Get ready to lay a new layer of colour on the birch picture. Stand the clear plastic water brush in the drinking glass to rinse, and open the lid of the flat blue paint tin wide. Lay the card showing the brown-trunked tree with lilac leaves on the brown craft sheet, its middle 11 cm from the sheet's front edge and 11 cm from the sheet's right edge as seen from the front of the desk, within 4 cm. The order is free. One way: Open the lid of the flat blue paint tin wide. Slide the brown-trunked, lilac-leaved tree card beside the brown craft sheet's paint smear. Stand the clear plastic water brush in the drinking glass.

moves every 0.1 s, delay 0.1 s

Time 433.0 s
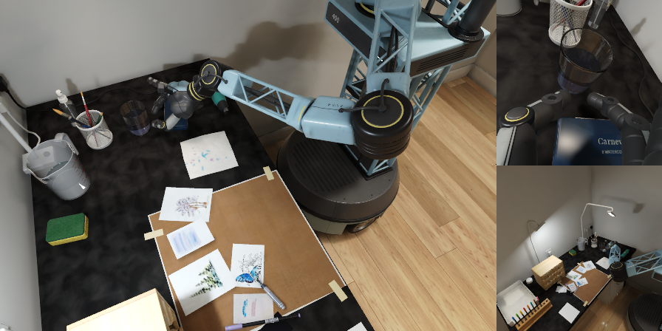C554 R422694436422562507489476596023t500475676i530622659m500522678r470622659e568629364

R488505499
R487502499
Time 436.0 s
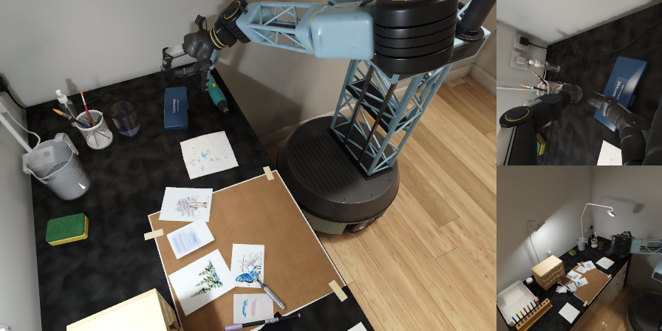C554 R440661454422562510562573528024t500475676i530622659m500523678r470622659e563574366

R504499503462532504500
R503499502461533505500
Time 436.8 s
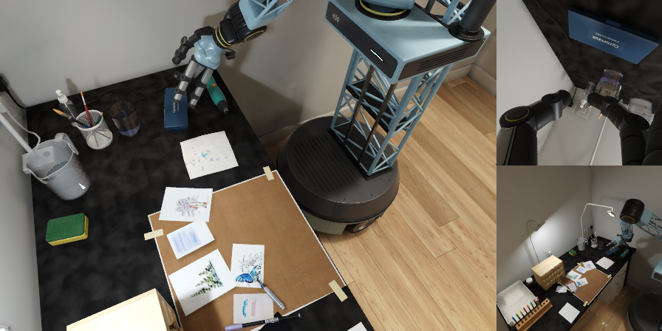C554 R444661457423562515507531405024t500475676i530622659m500523678r470622659e550531392

R506503504460534507500
R505506504460534508500
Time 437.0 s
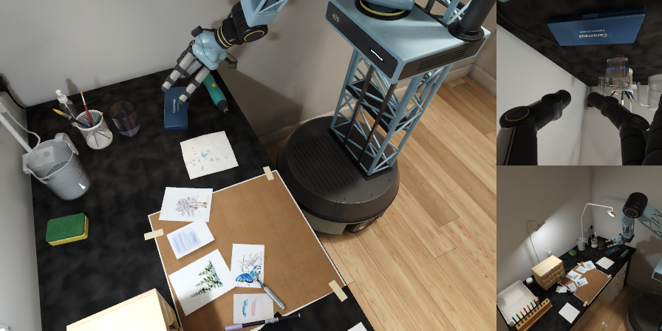C554 R445662458423562516480501402024t500475676i530622659m500523678r470622659e546524399

R505509504460534508500
R506513504460534508500
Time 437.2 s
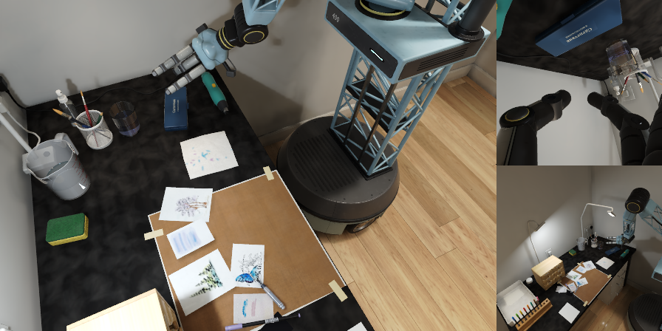C554 R446663458424562517462478410024t500475676i530622659m500523678r470622659e542520407

R506515504460534508500
R506517504460534509500
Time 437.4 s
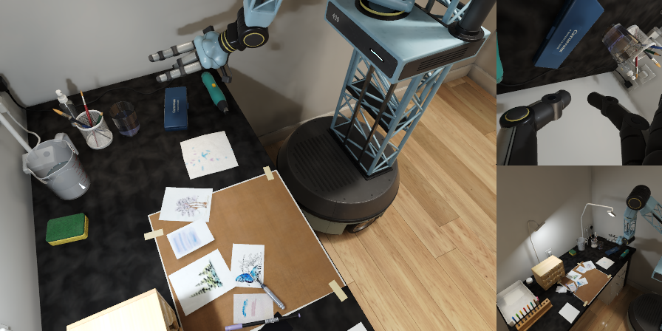C554 R448666459424562518441445441024t500475676i530622659m500523678r470622659e536517414

R506519504460534509500
R505520504461533509500
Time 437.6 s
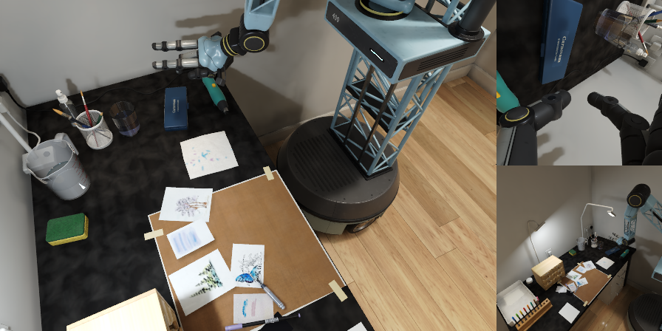C554 R449669460424562519435431467024t500475676i530622659m500523678r470622659e530517420

R505520503461532509500
R505520503462532510500
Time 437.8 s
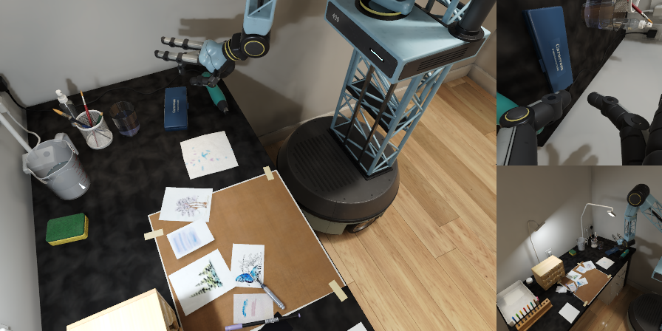C554 R450675461425562520439422514024t500475676i530622659m500523678r470622659e523518427

R504519503463531510500
R504519502466528509500
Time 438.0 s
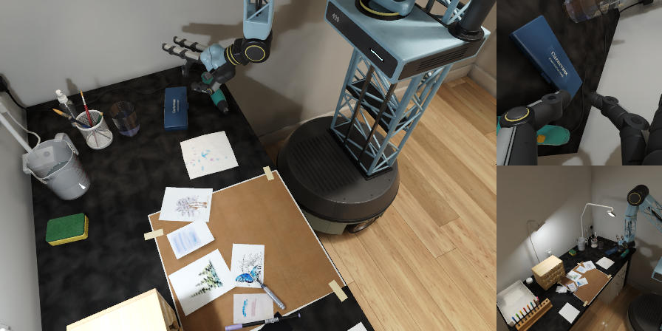C554 R451678461425562521449424541024t500475676i530622659m500523678r470622659e516520433

R503517502471524507500
R503515503477518506500
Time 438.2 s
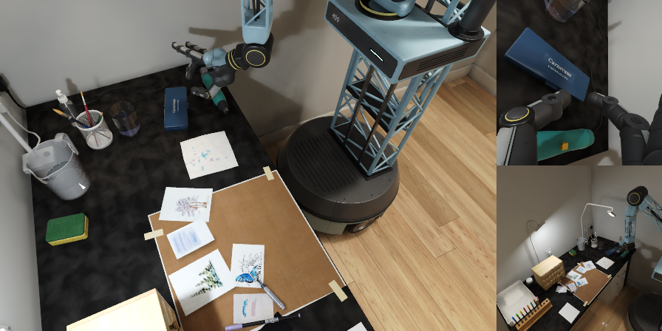C554 R452682462425562521466435568024t500475676i530622659m500523678r470622659e510523439

R502513502484513504500
R502510501490508502500
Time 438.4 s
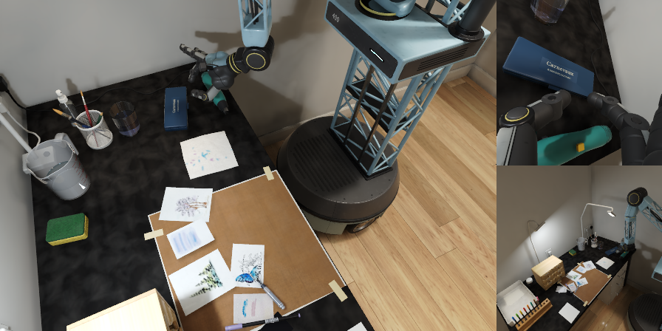C554 R453686462425562522483450585024t500475676i530622659m500523678r470622659e505526444

R501506500494505502500
hold
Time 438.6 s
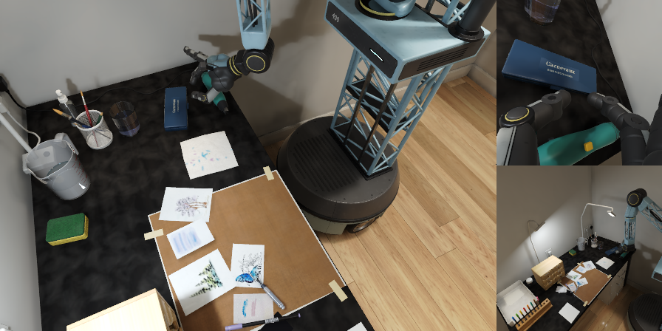C554 R453687462425563522487454588024t500475676i530622659m500523678r470622659e503528446

R500501501
hold
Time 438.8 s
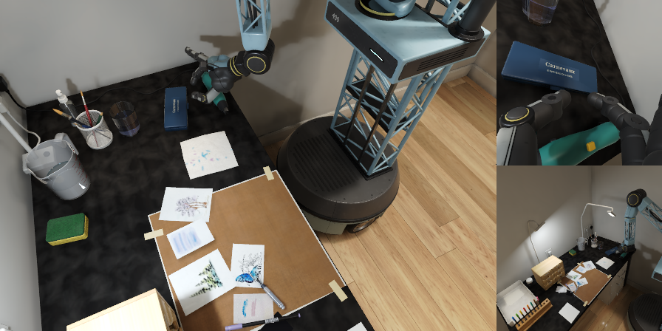C554 R453688463425562522490456589024t500475676i530622659m500523678r470622659e502529446

hold
R499509501
R498518502500499499500
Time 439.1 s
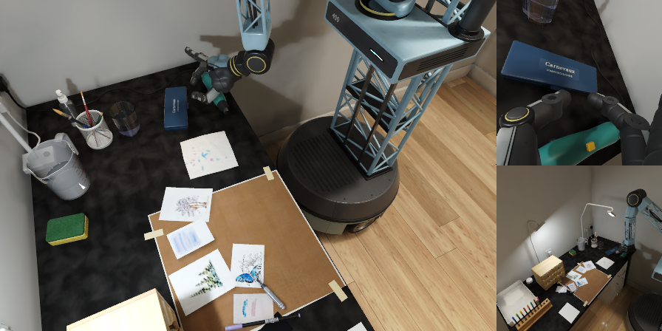C554 R453688463425562522490456589024t500475676i530622659m500523678r470622659e502529446

R497522502
R497521501
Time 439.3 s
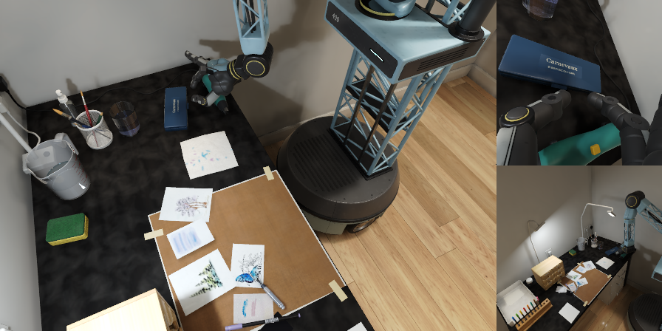C554 R453692463425563521489456589024t500475676i530622659m500523678r470622659e499533446

R496517499
R496513499
